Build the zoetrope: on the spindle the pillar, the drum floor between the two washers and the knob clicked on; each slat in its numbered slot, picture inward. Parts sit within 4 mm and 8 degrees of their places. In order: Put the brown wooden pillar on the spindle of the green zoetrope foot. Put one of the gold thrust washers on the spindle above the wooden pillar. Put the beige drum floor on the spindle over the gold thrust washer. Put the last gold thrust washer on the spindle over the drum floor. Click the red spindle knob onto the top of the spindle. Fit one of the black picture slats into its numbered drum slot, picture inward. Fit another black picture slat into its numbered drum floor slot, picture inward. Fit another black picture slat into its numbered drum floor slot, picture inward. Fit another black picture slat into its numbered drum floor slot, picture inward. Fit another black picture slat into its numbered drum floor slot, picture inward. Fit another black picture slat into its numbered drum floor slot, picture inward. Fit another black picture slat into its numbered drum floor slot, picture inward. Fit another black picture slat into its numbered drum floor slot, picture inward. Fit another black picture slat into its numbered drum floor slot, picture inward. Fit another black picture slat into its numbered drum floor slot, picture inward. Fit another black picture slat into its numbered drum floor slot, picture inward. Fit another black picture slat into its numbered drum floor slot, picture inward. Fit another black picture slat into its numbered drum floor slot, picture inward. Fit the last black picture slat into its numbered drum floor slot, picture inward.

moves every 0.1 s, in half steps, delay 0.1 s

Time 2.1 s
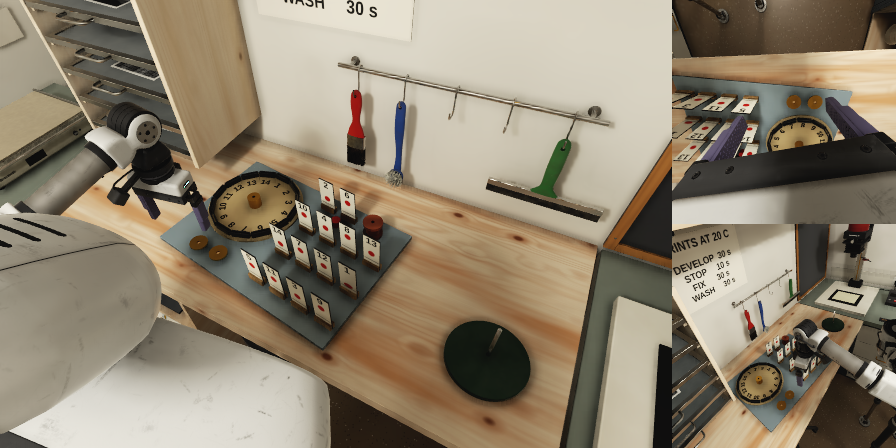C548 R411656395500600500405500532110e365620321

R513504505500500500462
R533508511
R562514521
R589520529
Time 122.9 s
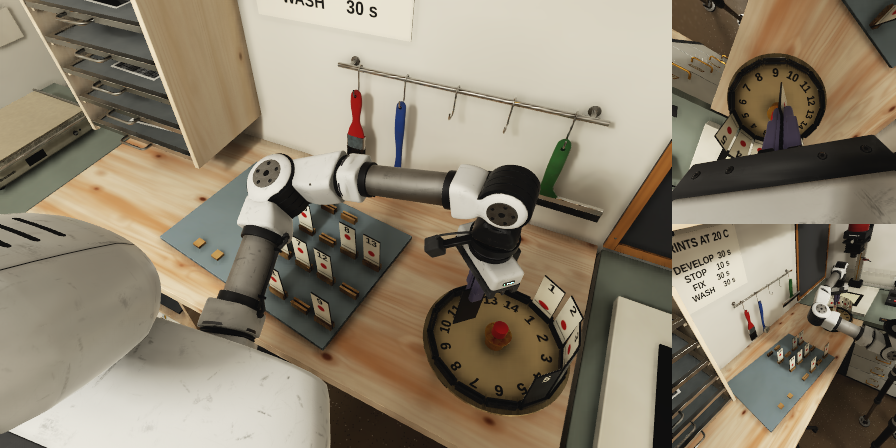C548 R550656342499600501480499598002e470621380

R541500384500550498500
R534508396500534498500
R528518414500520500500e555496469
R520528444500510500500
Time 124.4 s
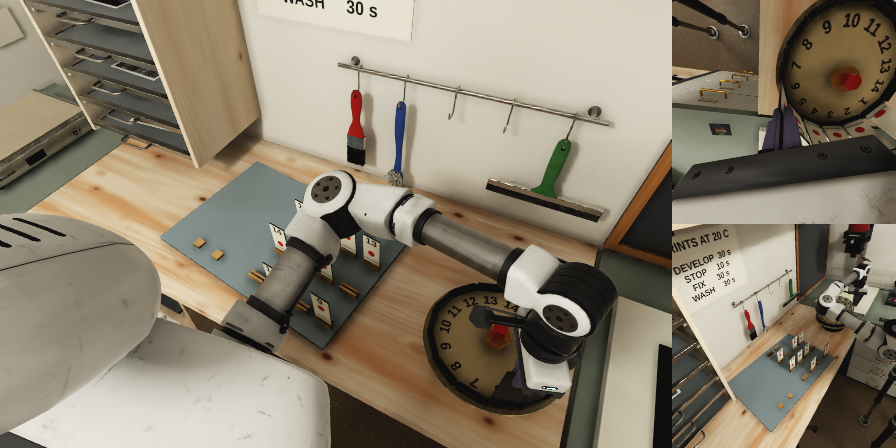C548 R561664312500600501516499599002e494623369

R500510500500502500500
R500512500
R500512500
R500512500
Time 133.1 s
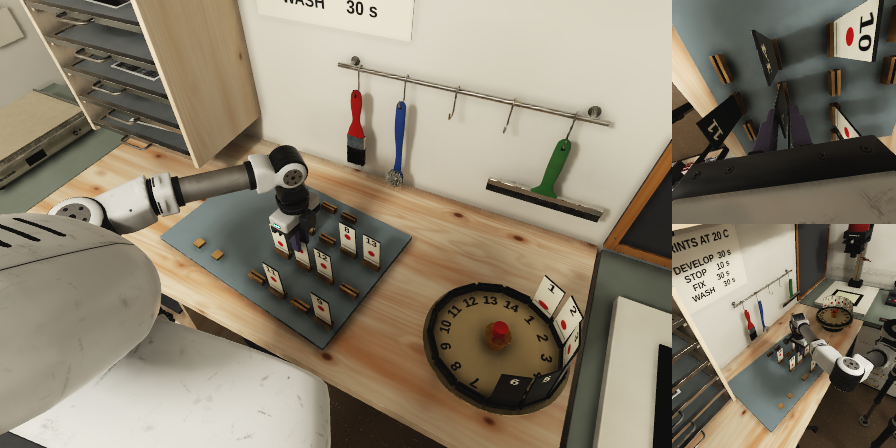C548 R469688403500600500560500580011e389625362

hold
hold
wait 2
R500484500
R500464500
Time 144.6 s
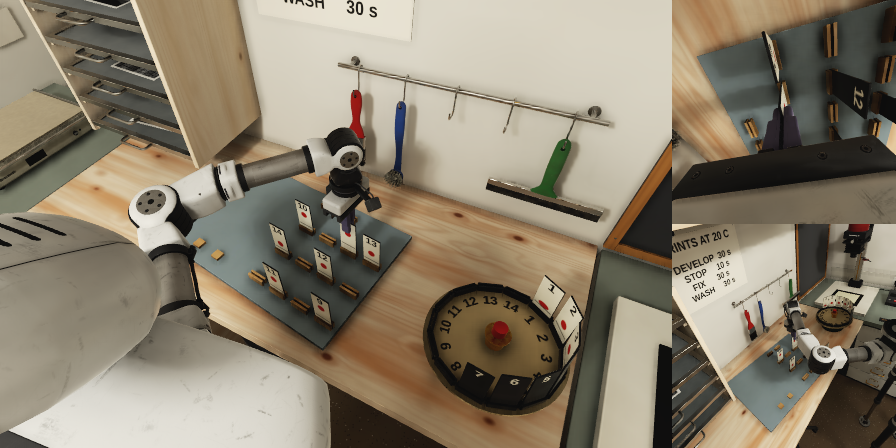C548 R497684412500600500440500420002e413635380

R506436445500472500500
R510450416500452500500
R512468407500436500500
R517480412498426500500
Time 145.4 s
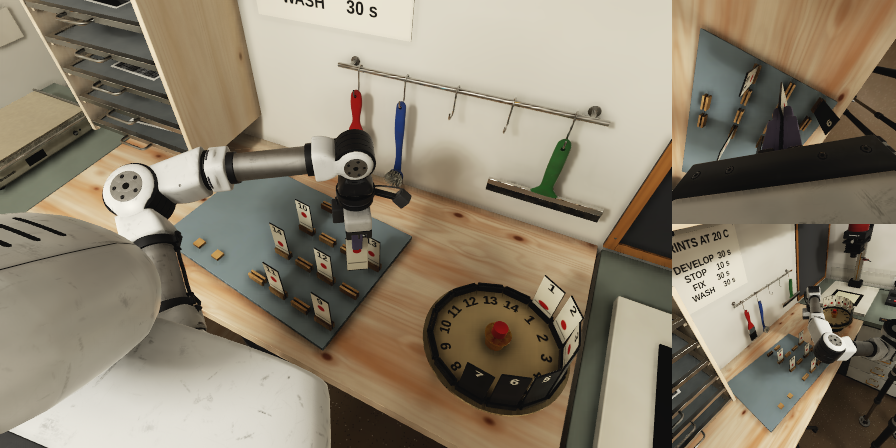C548 R503667381500600500521500402002e414617375

R534486431500420500500e533488509
R536486432498420500500e540496514
R538486432500422500500e544492513
R540488433500422500500e553498515
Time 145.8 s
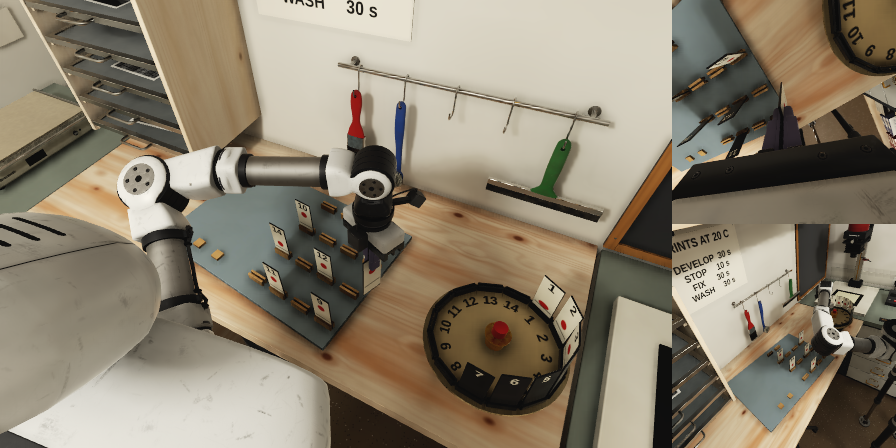C548 R509664368500600500566500425002e420615376

R543486435500422498500e559500515
R543486437500422498500e562500513
R544486439500422500500e568498511
R546486438500420500500e573492506
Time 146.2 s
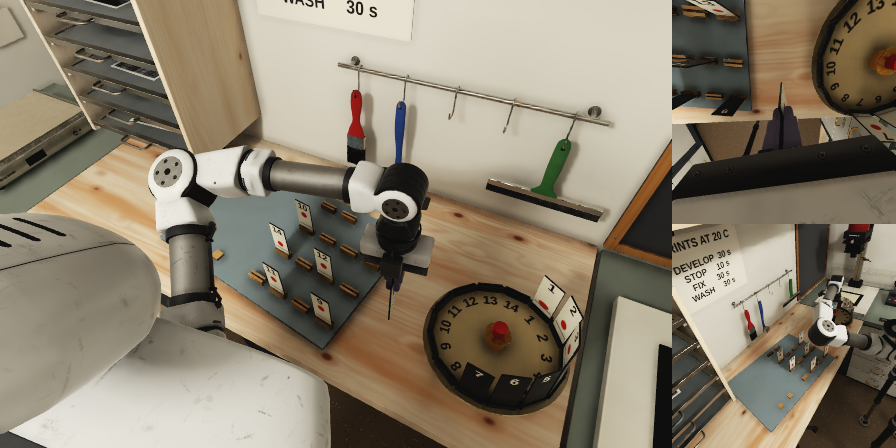C548 R518661354500600501596500474002e432615379

R554488432500422500500e582492502
R559488425500426500500e589484494
R559494427500442500500e593494493
R555502434500460498500e582496490
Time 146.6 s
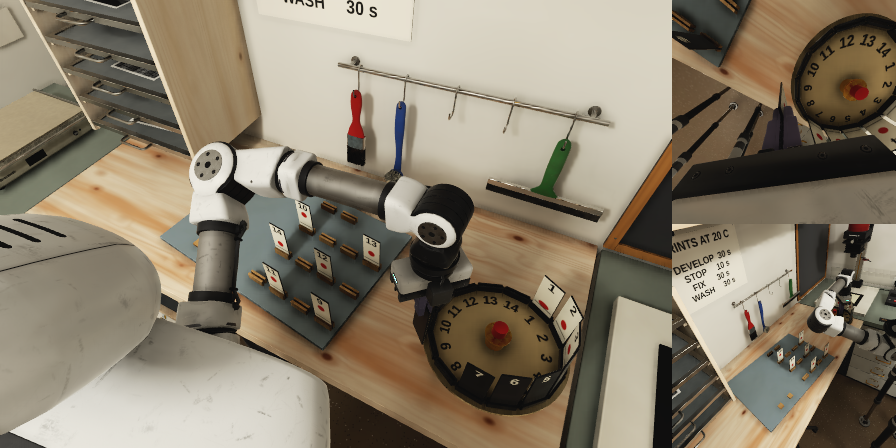C548 R531658337499600501593500536002e456612379

R540516452500478498500e557498489
R524524470500490498500
R511524487
R503520497
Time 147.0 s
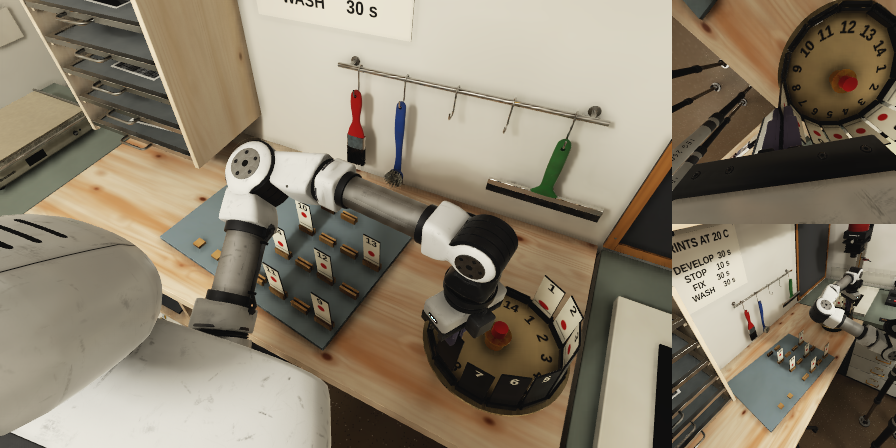C548 R538661328500600501587500549002e464612377

R500512500
hold
R498502500
hold
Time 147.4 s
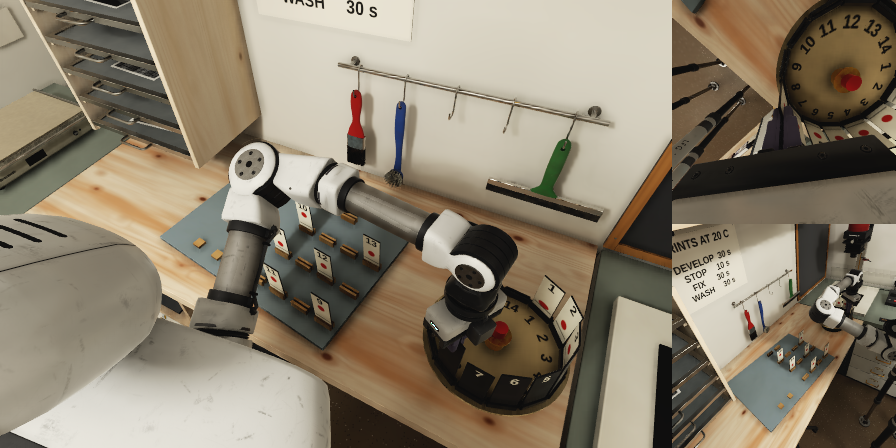C548 R539664327500600501587499549002e464613377

hold
hold
R502502500
R502506500
R502510498
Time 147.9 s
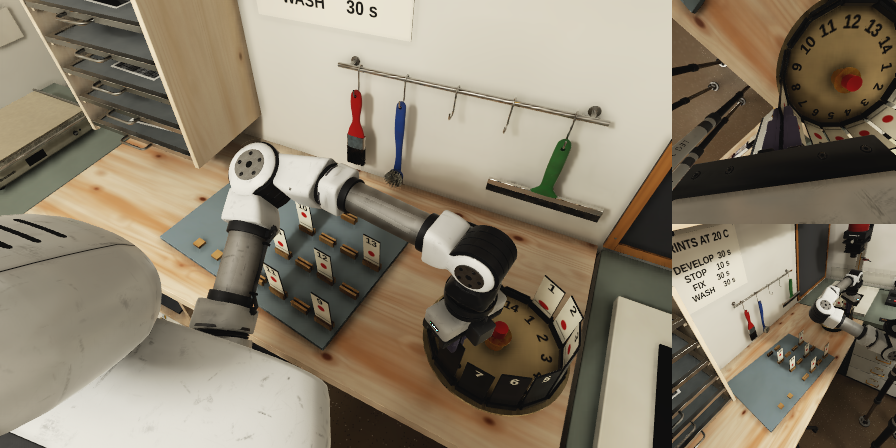C548 R539665327500600501587499549002e464613377

R502512498
R500512500
R500510500
R500510500
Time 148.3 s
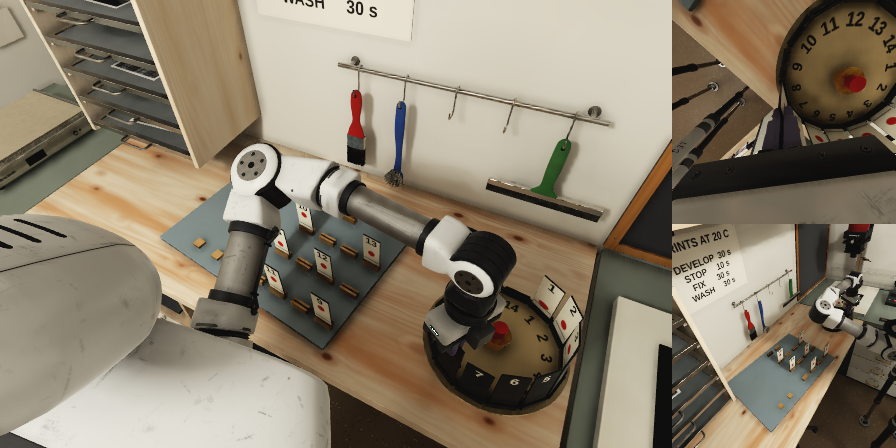C548 R539667327500600501587500549002e465613378

R500510500
R500512500
R500512500
R500510500
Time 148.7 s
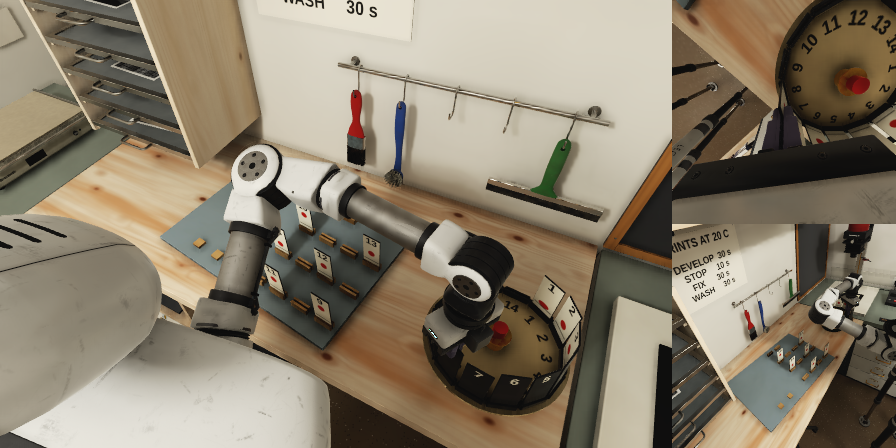C548 R539669327501600501587499549002e465614378

R500506500
R500504500
R500502500500500500524
hold
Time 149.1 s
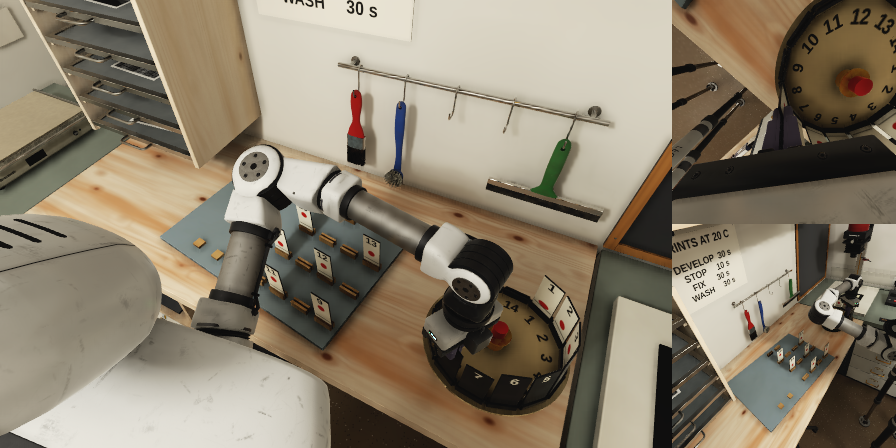C548 R539671327500600501587499549002e465615378

hold
hold
hold
hold
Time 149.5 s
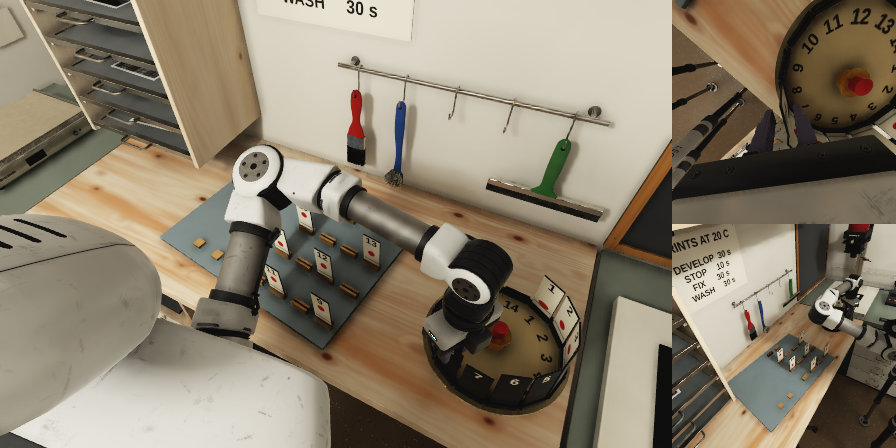C548 R539671327500600501587499549026e465615378

hold
hold
R500486500498500502500
R498468500
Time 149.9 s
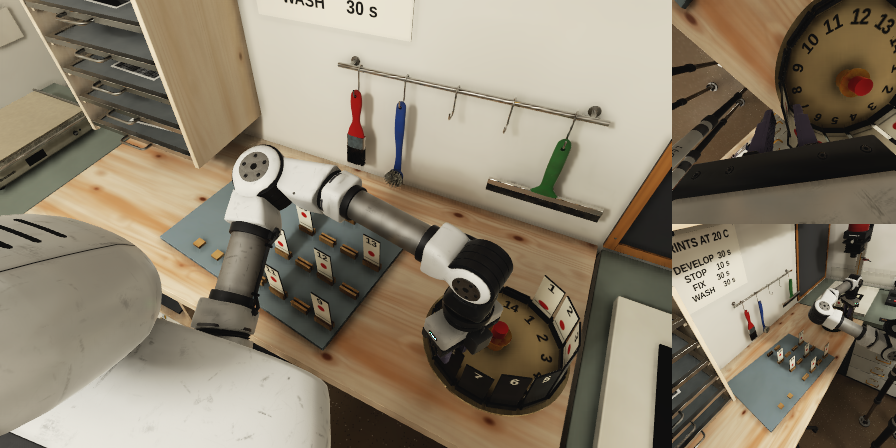C548 R539669327500600500587500549026e465614378

R496442501500506500500e497484495
R491424506500514500500e491484496
R475434518500530500500
R460454532500546500500
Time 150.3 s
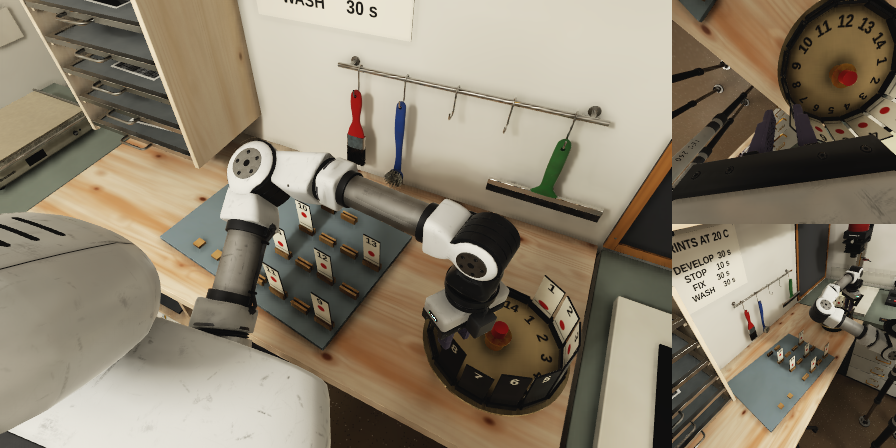C548 R538657328500600500591500542026e464612377

R451478538500562502500
R449498538500572502500e461554527
R451510536500574500500e451540519
R452516533500576500500e443524511
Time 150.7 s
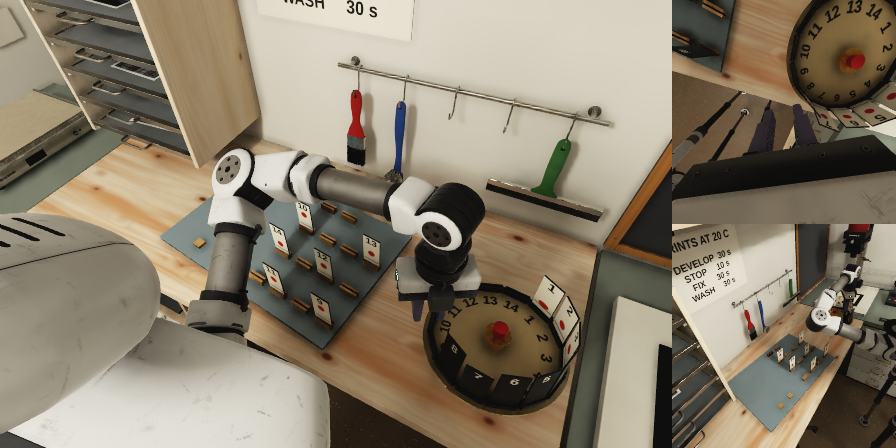C548 R527653336500600500600500495026e455618381

R454518533500576502500e437508504
R456518532500576502500e434500498
R456518532498576500500e434506497
R454518531498576500500e433508495
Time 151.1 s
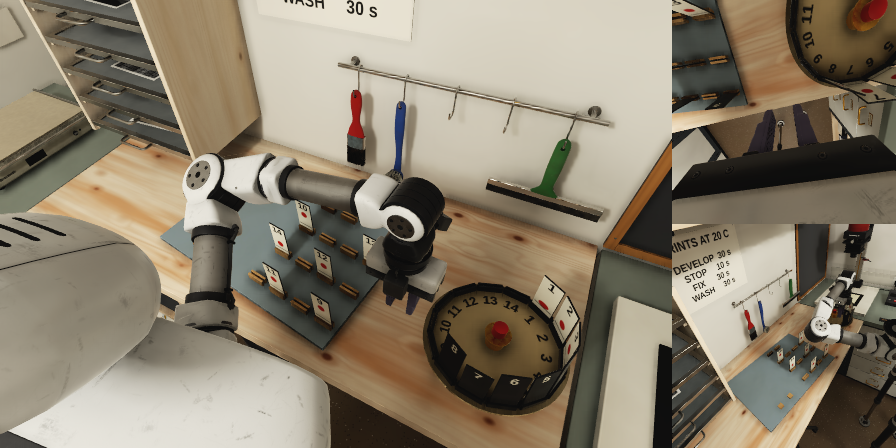C548 R516658344500600500577500437026e438622383

R454520531500576500500e434504490
R453520529500576500500e436506488
R453518529500576500500e435506484
R453518529500576500500e437510484
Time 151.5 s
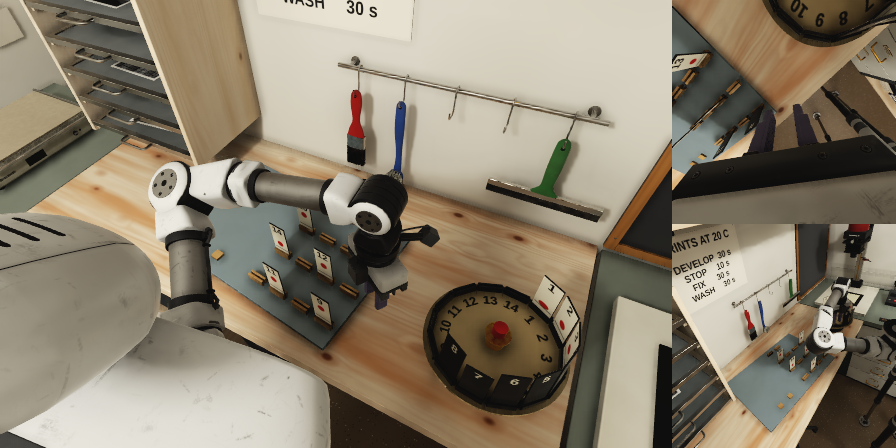C548 R506662351500600500531500405026e423624380

R453518527500576500500e436506480
R452520525500576500500e438516481
R447522528500576500500e435518476
R443524531500574500500e427508465
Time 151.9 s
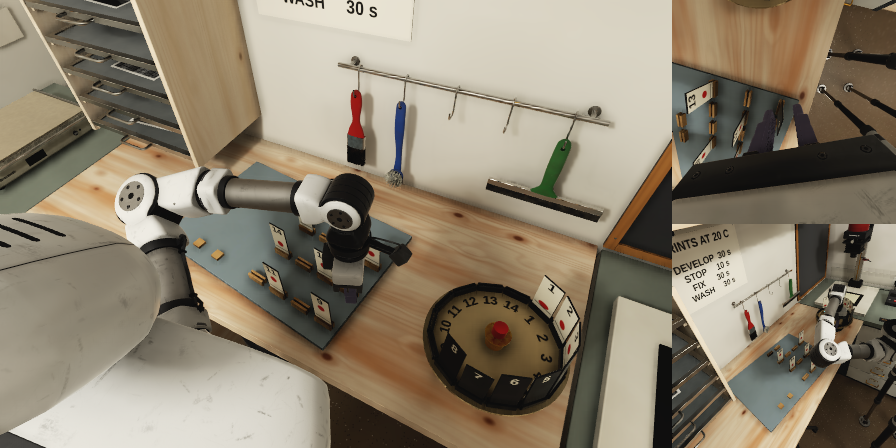C548 R495666357501600500475500403026e409627376

R442530532500562500500e426512461
R442534532500548502500e432512460
R456536524500530500500e450516468
R474532514500514500500
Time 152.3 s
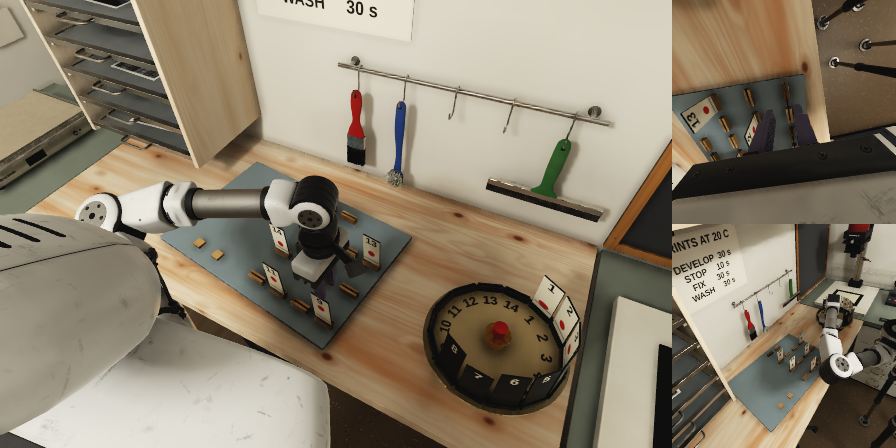C548 R484672363500600500443500418026e397629370

R489526507
R496520501
R500512500
hold
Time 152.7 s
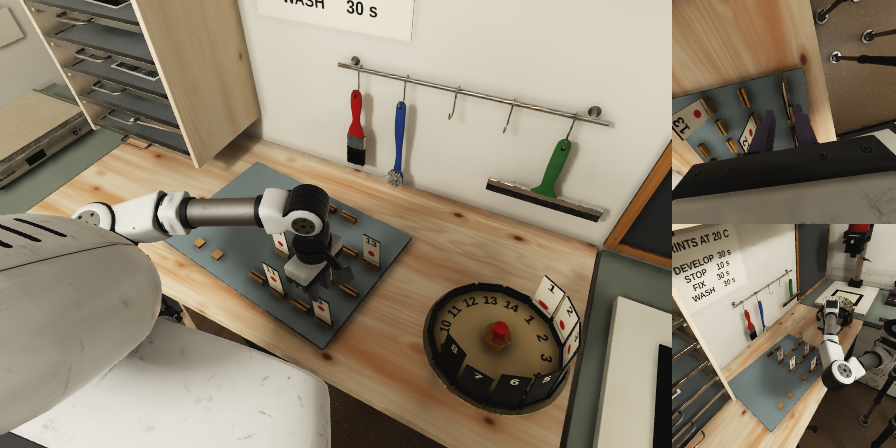C548 R482678364501600500440500420026e392633367

hold
hold
R500500500
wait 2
R500512500
R500524500500502500500
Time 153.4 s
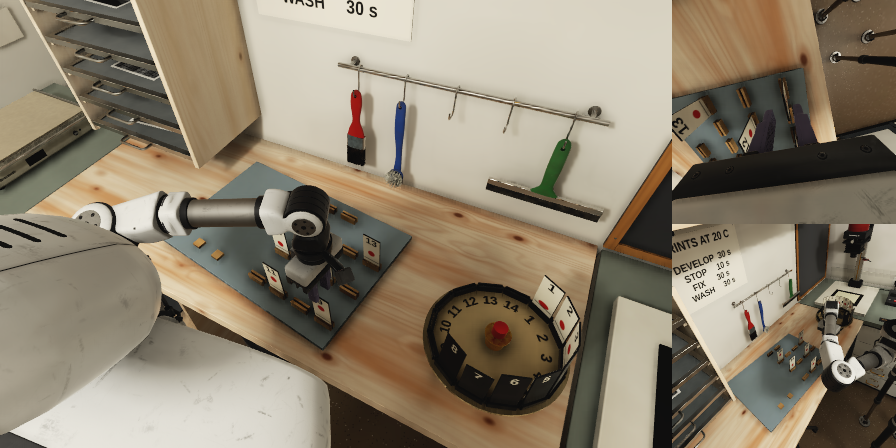C548 R482678364501600500440501420026e392633367

R500536500
R500542500
R500532500
R500516500
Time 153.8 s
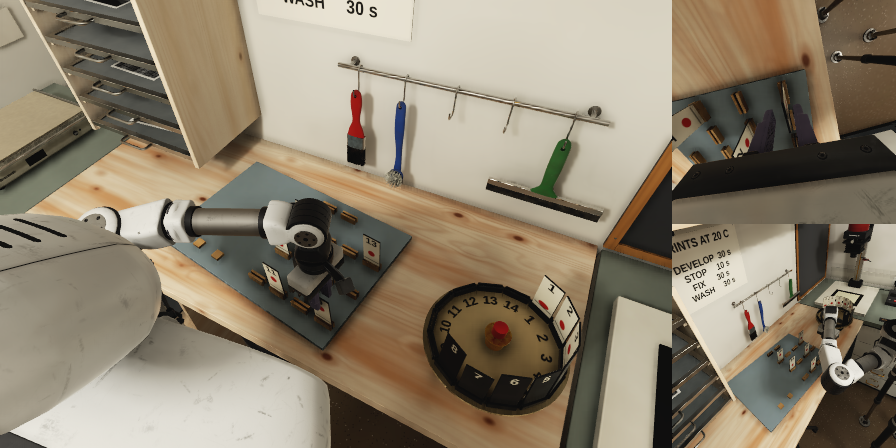C548 R482686364500600500440500420026e392636368

hold
hold
R500500500500500500474
hold
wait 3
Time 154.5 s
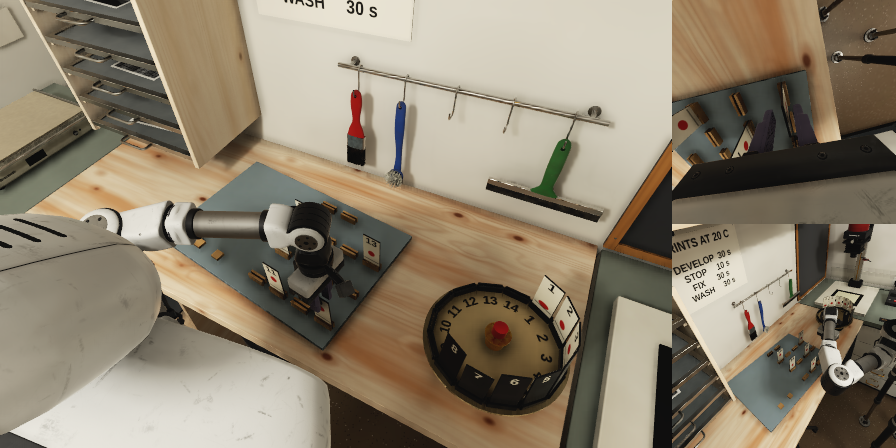C548 R482687364500600500440500420026e392637368

hold
hold
hold
R500486500
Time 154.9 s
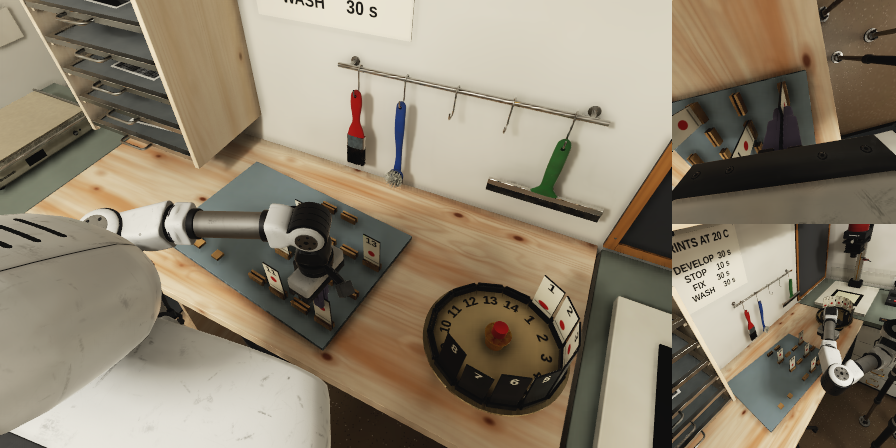C548 R482687364500600500440500420002e392637368

R500466500
R506438499500490500500
R516420496500476500500
R531422491500456500500
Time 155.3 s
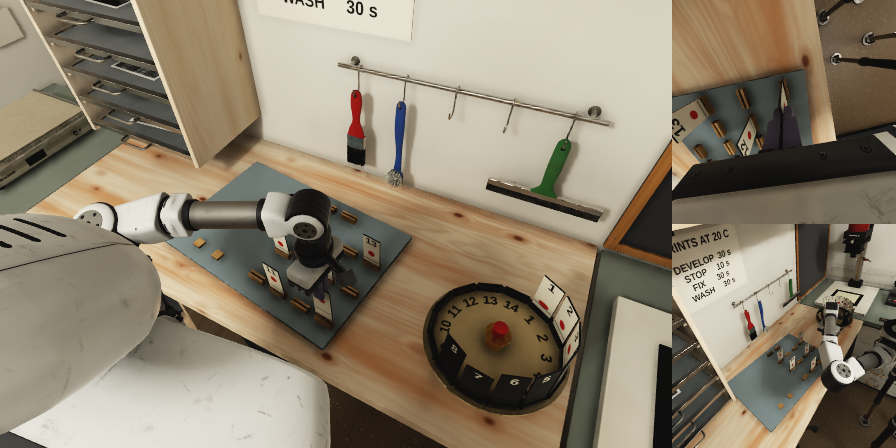C548 R483678364501600500444501417002e393633368

R546438486500436500500
R553458482500426500500e555432508
R555472481500424500500e557458518
R556482483500424500500e564484529
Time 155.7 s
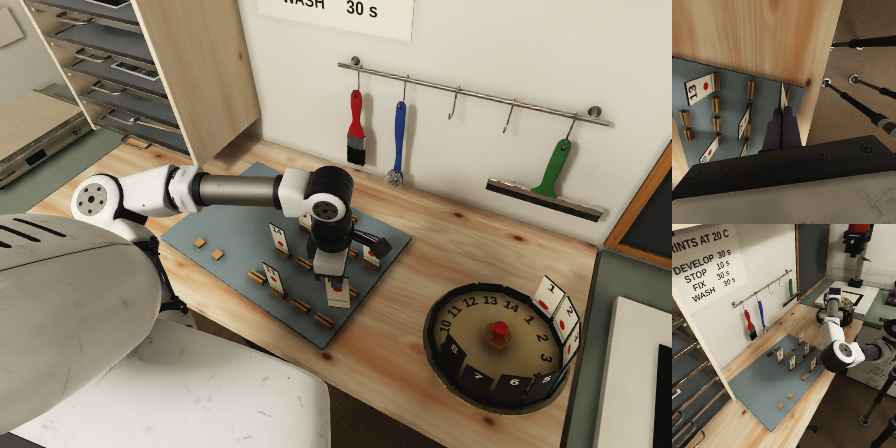C548 R494665360500600501496501400002e405616370

R558488485500424500500e567502534
R560490482500424500500e568496528
R559490480502424500500e567494524
R557488479502424500500e566492520
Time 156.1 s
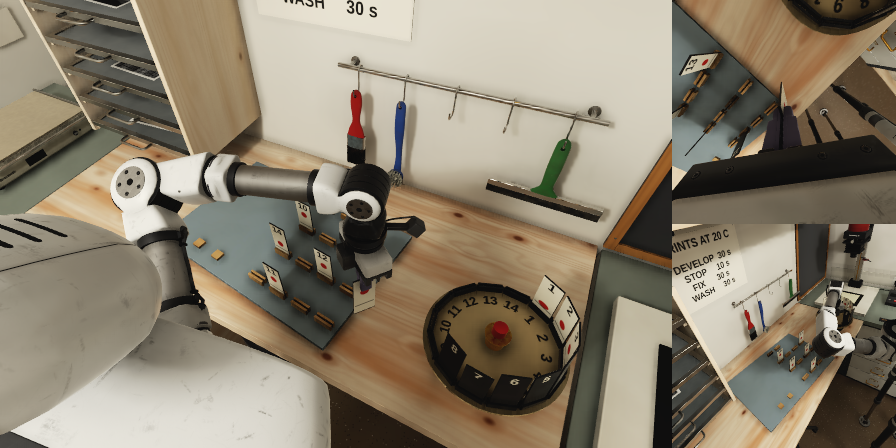C548 R505662357499600500544501410002e416615375

R557490479500424498500e565492514
R554490476500424500500e565496514
R553488472500424500500e571506517
R556488467502424500500e570498511
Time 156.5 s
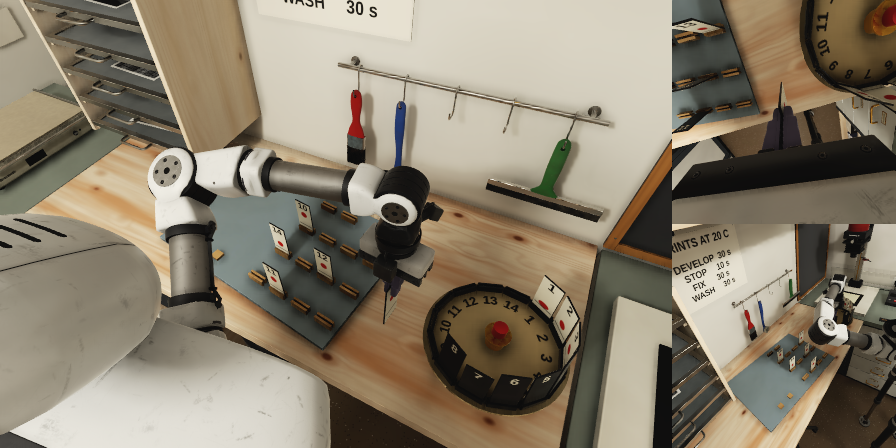C548 R518660351499600500585501448002e431614378

R558492464502426498500e573500506
R561496462500438498500e573492498
R561500462500452500500e575496497
R546512469500470500500e562514504
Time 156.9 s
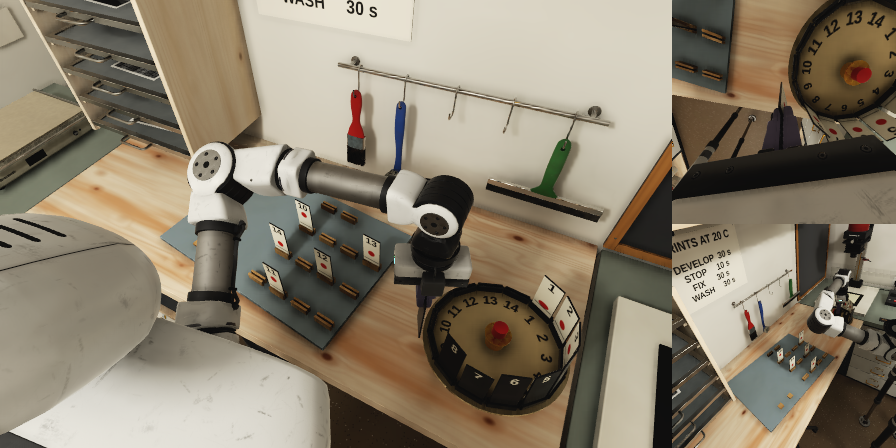C548 R530659343499600500600501495002e447613380

R526524480500486498500e540522505
R511524493
R503518497
R500510500500500500500
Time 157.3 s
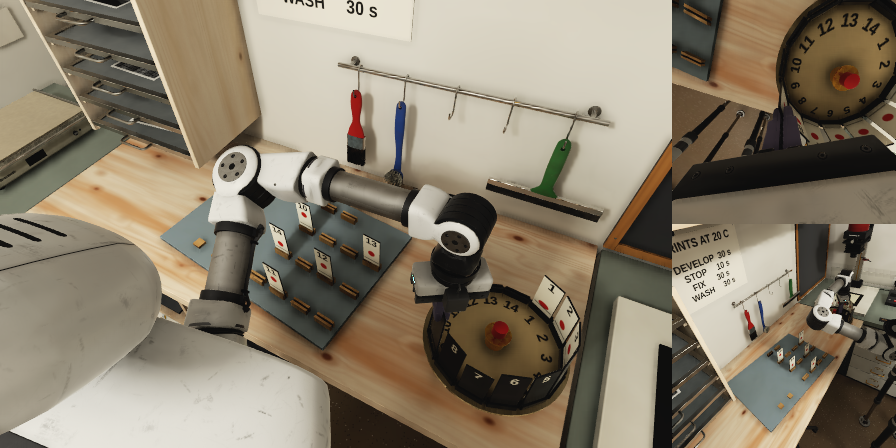C548 R536663340500600500600500505002e456616380

R500506500
hold
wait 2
R498502500
R498506500500498500500
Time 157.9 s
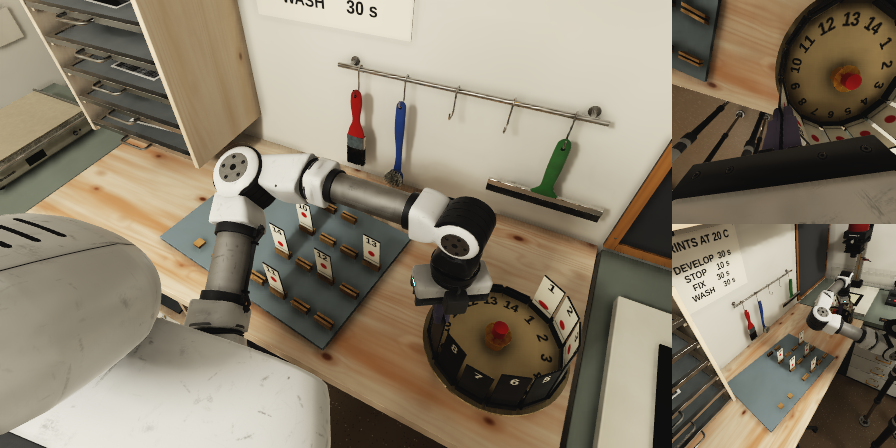C548 R536664340500600500600500505002e456617381

R498510500
R500512500
R500512500
R500512500
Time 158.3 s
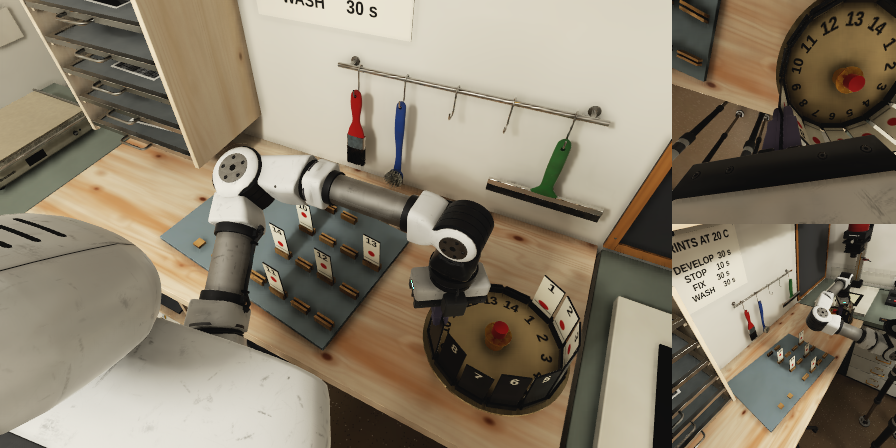C548 R535666340500600500600500506002e456617381

R500512500
R500510500
R500512500
R500512500
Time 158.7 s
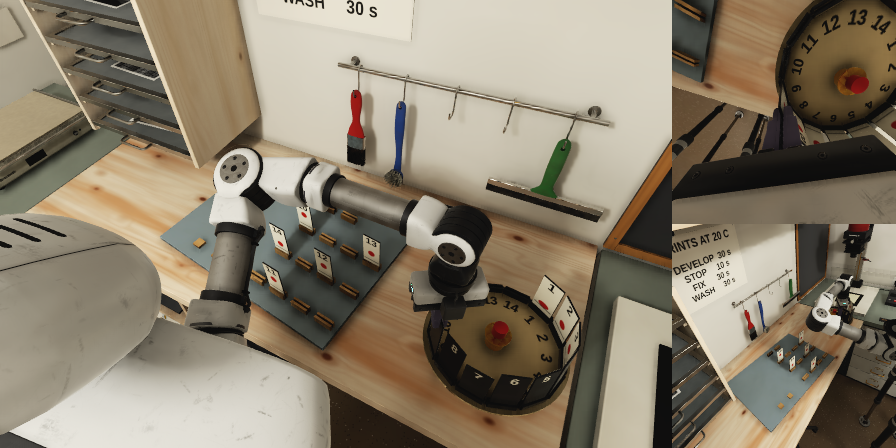C548 R536668340500600500600500506002e456618381

R500508498
R500506500
R498504500
R498504500500500500524
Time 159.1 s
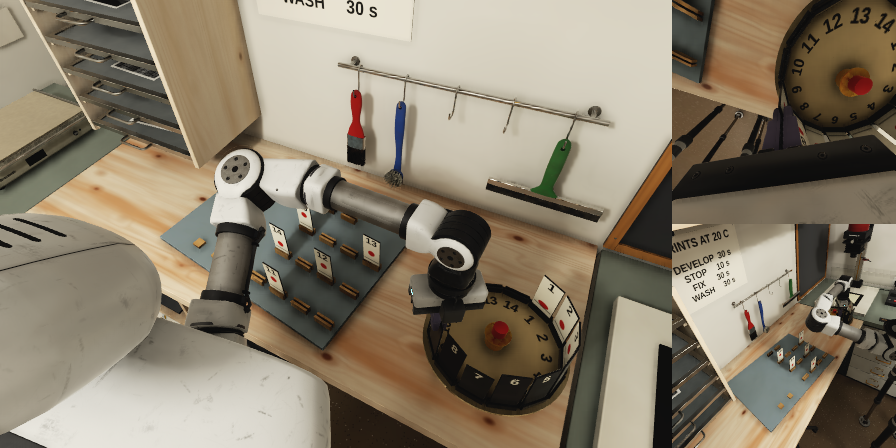C548 R536670340500600500600500506002e456619381

R500502500
hold
hold
hold
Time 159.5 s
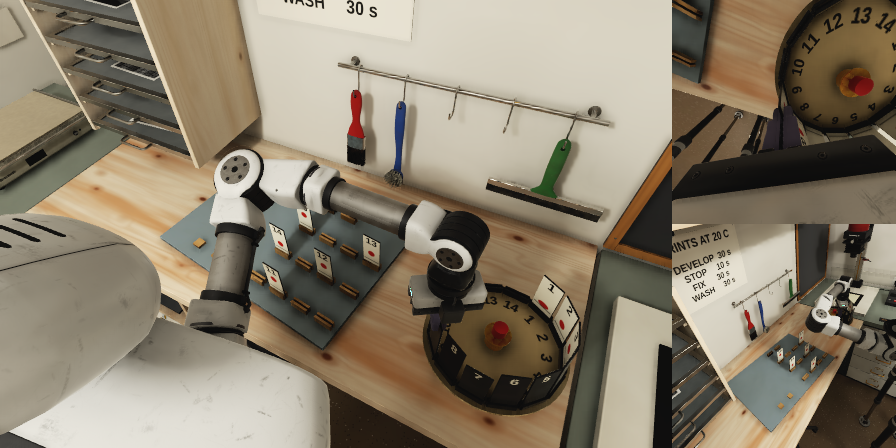C548 R536671340500600500600500506003e456619382

hold
hold
hold
R500486500
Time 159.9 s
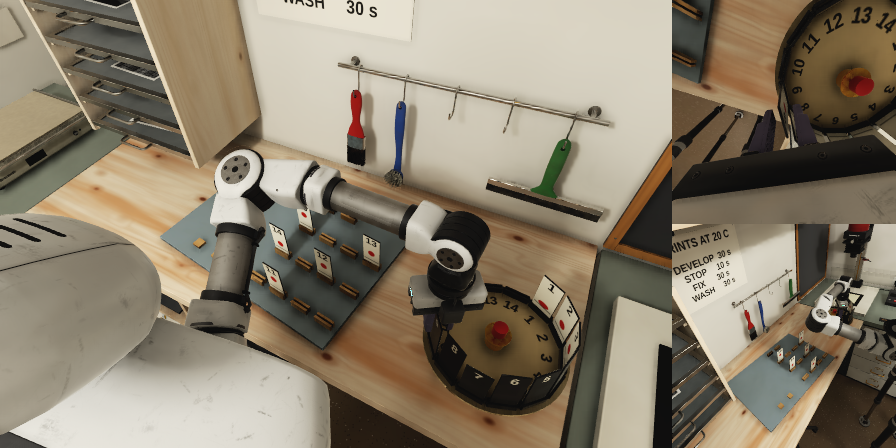C548 R536671340500600500600500506026e456619382

R500468500
R498446502
R492434510500504500500e492482494
R478442532500510500500
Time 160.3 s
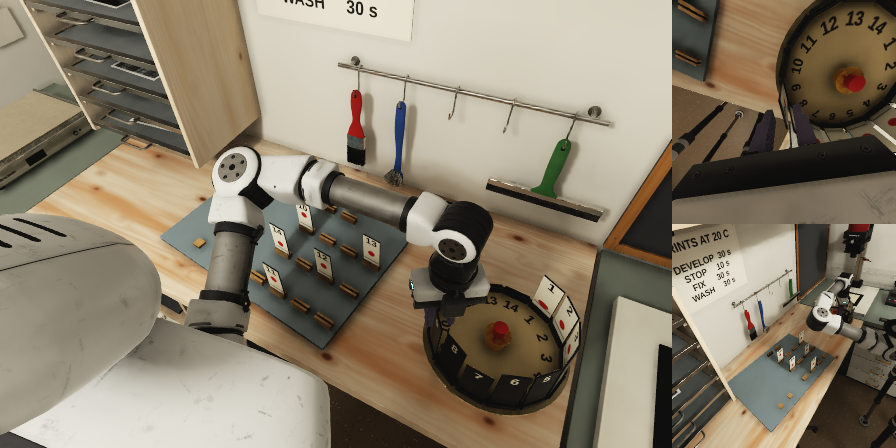C548 R535662340500600500600500506026e455615380

R464460557500520500500
R447480582498538502500
R435496595500556502500e418534510
R435508595500566500500e415528503
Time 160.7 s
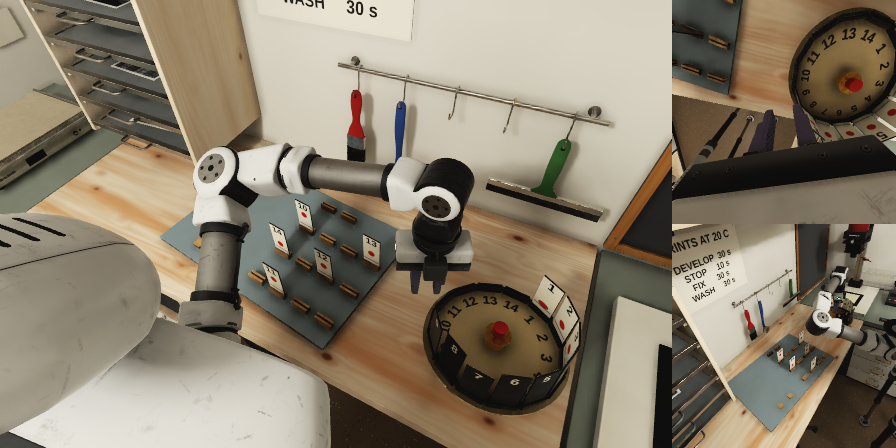C548 R526655354500600500599500484026e441620382

R440514589500572500500e419514494
R444516587500574500500e423498485
R444516587500576500500e431502485
R442516587502576502500e437506485
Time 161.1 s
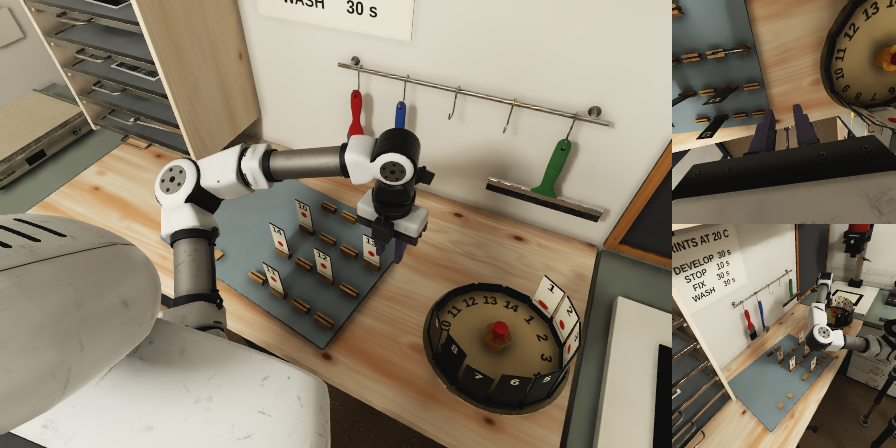C548 R513658374500600500577500436026e424622380

R442518587502576502500e446514488
R443518585500574500500e449510485
R443518585500574500500e452500480
R441516585500576500500e459500483
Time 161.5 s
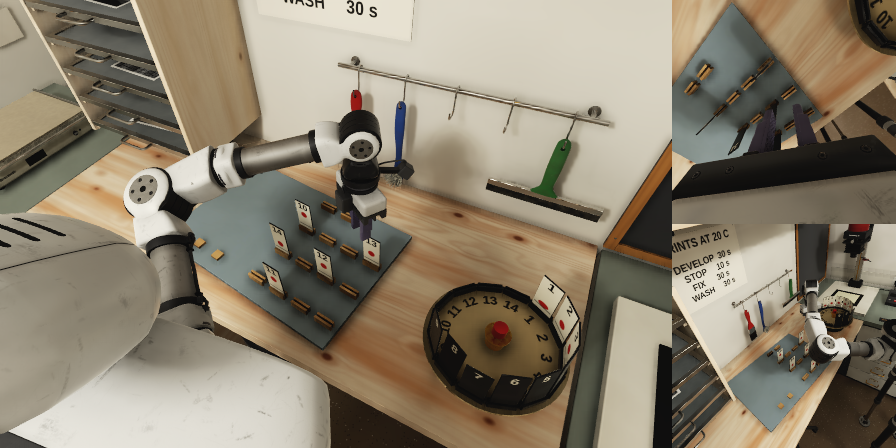C548 R500662392500600500531500405026e413624377

R439516584500576500500e464512488
R437518584502576500500e468508487
R435520584502574502500e473512490
R433520587502566502500
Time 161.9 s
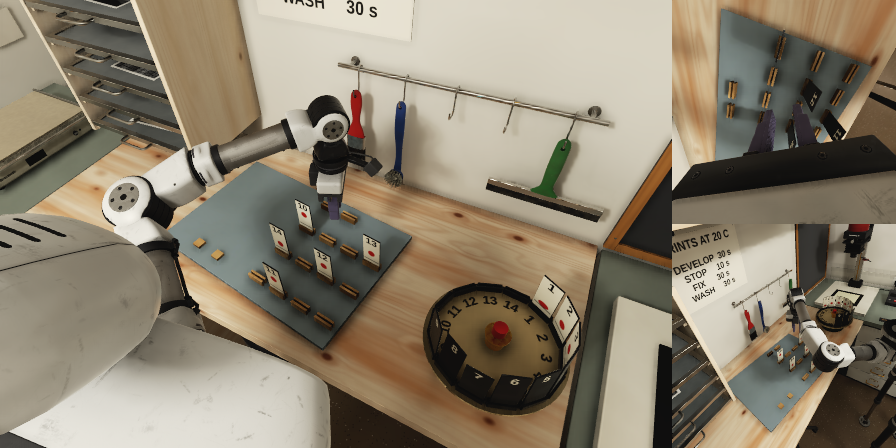C548 R487666411500600500475500403026e406626374

R432524587500556500500
R440526577500540500500
R450526560500524500500
R468528540502512502500
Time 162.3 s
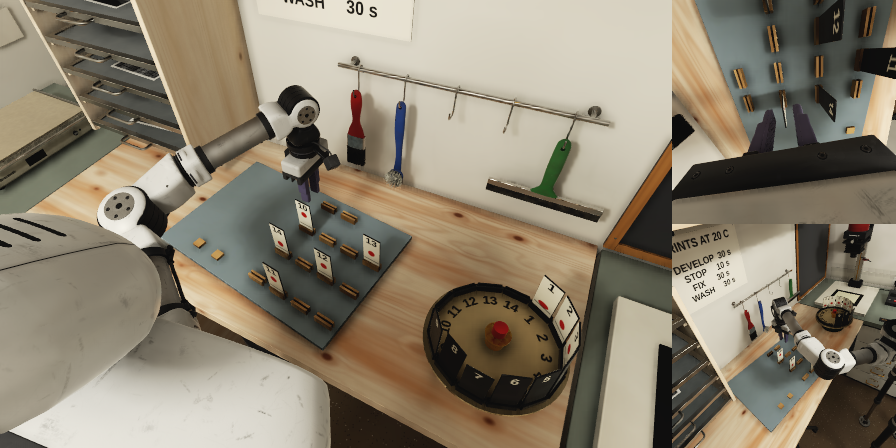C548 R475670427501600500444500417026e404631374

R481530523
R492526510
R498518502500500500500
R500510500
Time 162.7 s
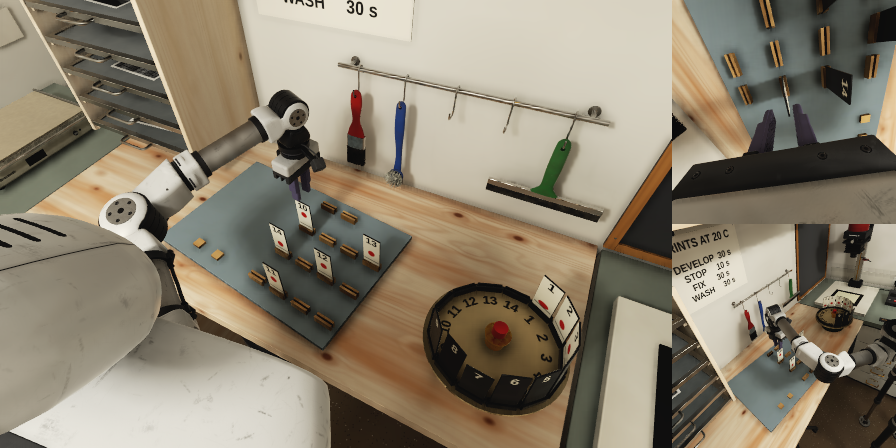C548 R470676433500600500440500420026e402634375

R500504500
R500502500
hold
hold
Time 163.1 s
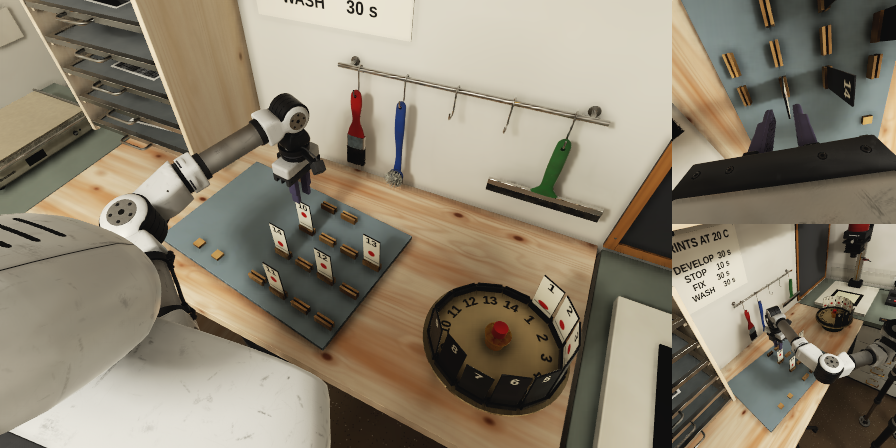C548 R469678433500600500440500420026e402635375

hold
R502512498
R502528498
R502542498
R502546498
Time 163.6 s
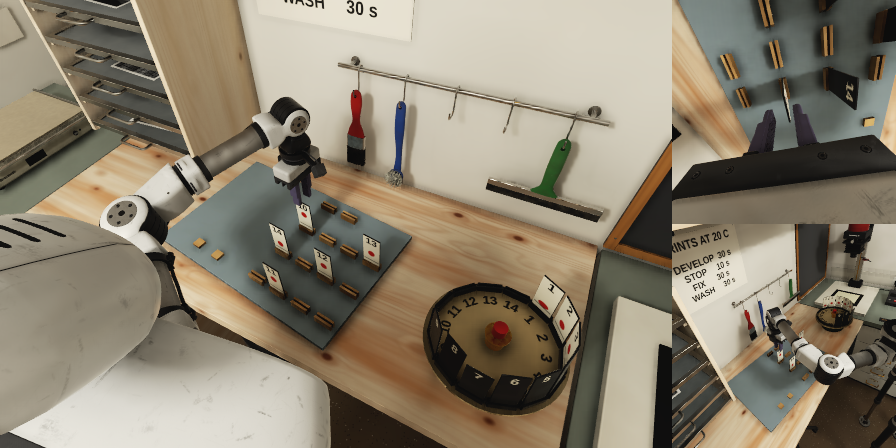C548 R470682433500600500440500420026e401638375

R500534500
R500516500
R500506500
hold
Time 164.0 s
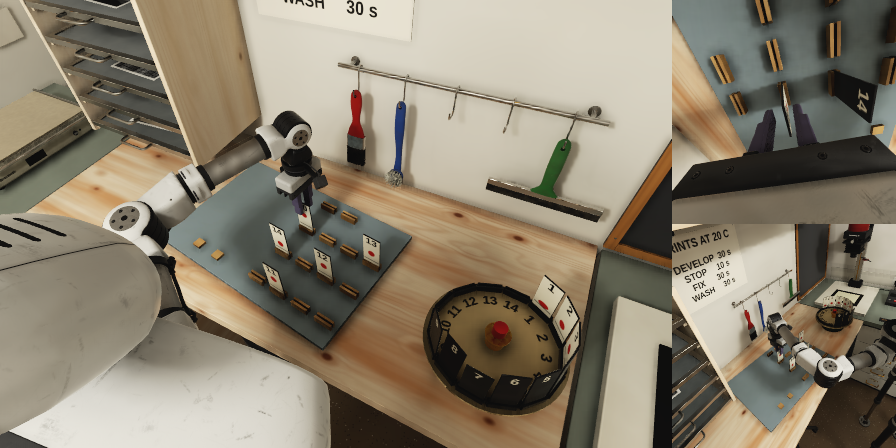C548 R470688432500600500440500420026e401640375

hold
R500500500500500500474
hold
hold
hold
